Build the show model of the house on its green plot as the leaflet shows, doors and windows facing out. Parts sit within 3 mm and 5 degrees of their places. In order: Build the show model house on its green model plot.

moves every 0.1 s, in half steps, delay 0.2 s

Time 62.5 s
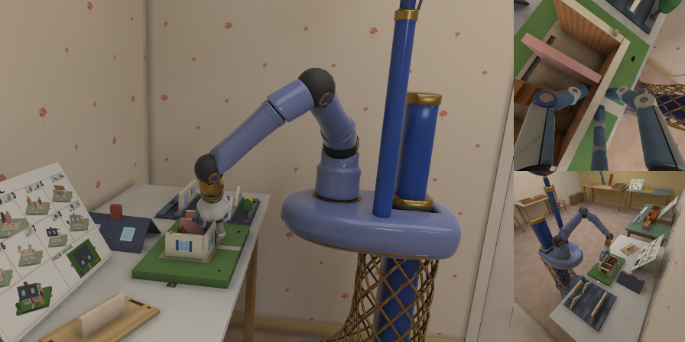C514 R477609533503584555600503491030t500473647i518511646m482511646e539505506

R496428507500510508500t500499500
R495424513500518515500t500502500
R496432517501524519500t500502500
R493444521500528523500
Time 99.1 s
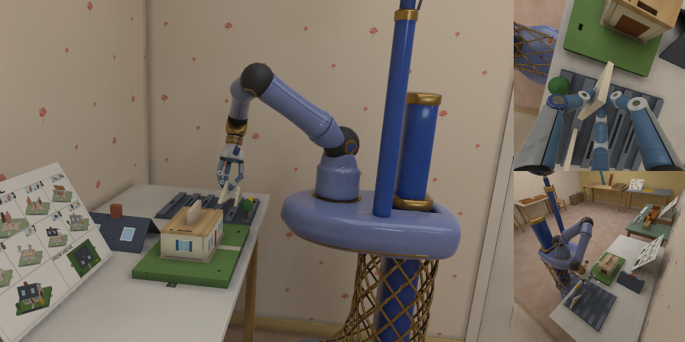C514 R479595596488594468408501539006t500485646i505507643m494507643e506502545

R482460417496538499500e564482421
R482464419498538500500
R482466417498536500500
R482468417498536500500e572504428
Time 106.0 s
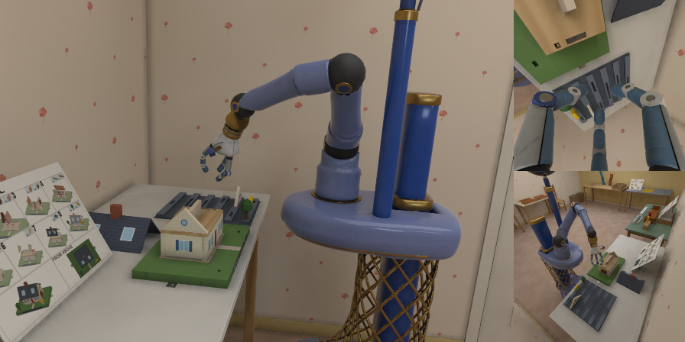C514 R473579579468587537447451569042t500471647i525514646m475514646e553495509

R517530587520480478500
R517530587521480476500
R517528585519480476500
R517528585517480475500
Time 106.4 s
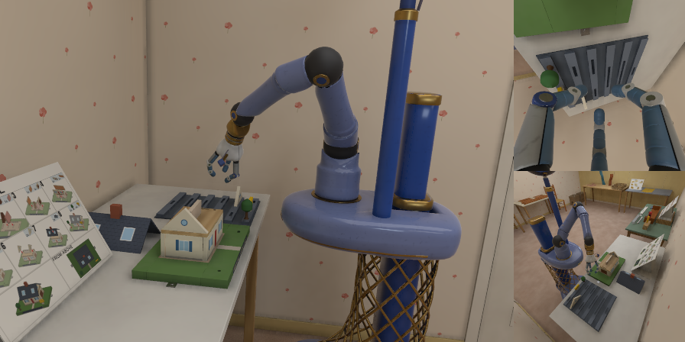C514 R477585598476586546429452552042t500471647i525514646m475514646e540493516

R515528585515480473500
R514528582514480470500
R514528582514482470500
R515528580512482470500
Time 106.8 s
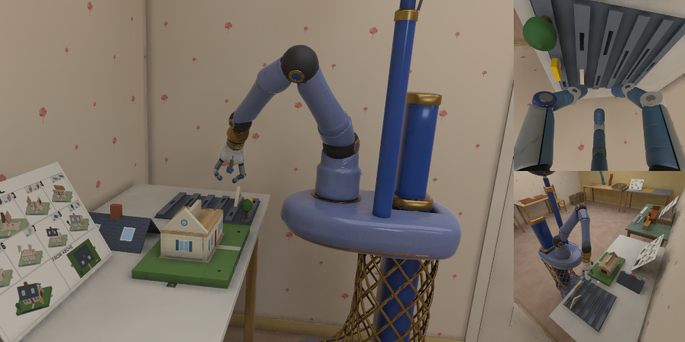C514 R481592617486584553414464535042t500471647i525514646m475514646e526493527

R515528578510484470500
R515528578510484470500
R513526571507484471500
R512522565507486473500
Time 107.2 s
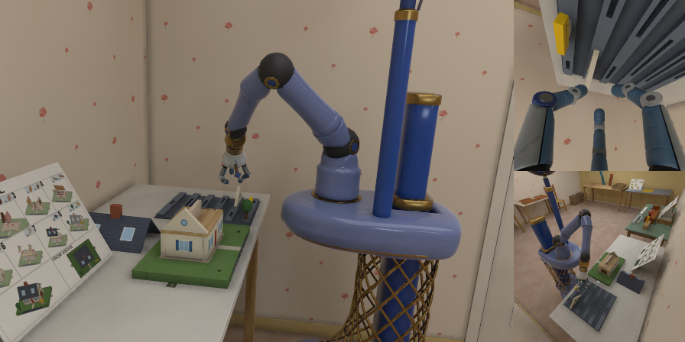C514 R484598634499581558404483521042t500471647i525514646m475514646e512499538

R510522550505490481500
R506522533503494486500
R504516517
R501508504500500498500
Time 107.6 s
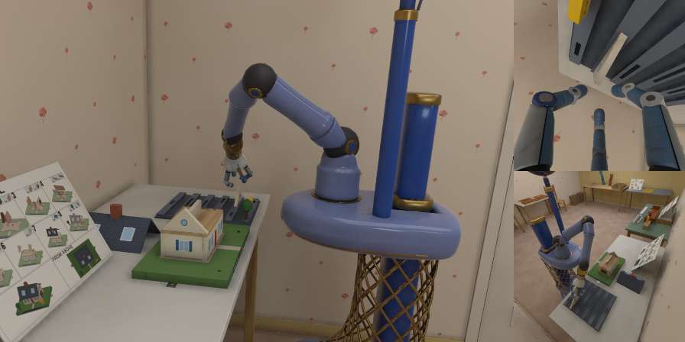C514 R487603646507579561401499513042t500471647i525514646m475514646e503506545

hold
R500498500
hold
hold
hold
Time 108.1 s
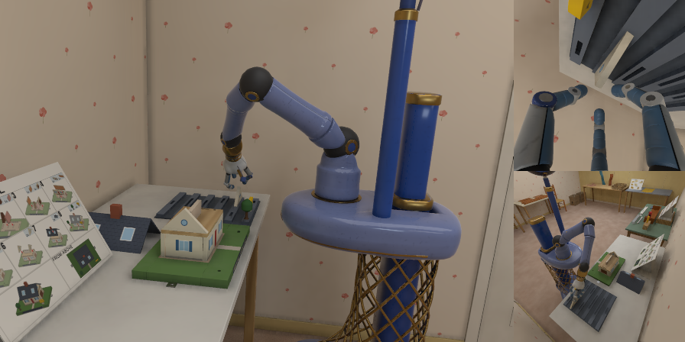C514 R487604647508578562401500513042t500471647i525514646m475514646e502507545

R502516499t500503500i498499500m502499500
R502532499t500505500i496498500m504498500
R502540500
R500540500t500505500i496498500m504498500
R500534500t500505500i496498500m504498500
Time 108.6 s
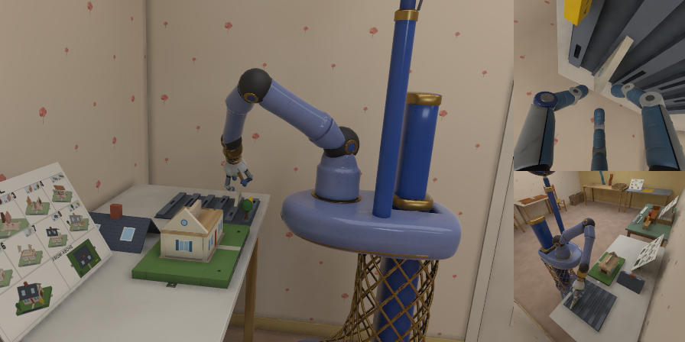C514 R487609646508578562401500513036t500475647i523513646m477513646e500510547

R500522500t500505500i496498500m504498500
R500510500t500505500i496498500m504498500
R500504500t500505500i496498500m504498500
Rt500505500i496498500m504498500
